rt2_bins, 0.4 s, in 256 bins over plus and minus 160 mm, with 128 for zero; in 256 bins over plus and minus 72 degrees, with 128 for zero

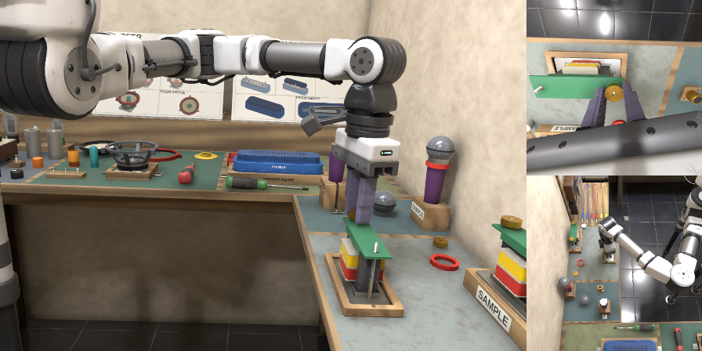R 661 -42 97, 0 0 -100, 5 100 0, 25. Base. Camera 316 -563 329, 32 90 -29, 94 -32 5

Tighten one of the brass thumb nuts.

0 128 128 128 127 129 54 163 128 128 128
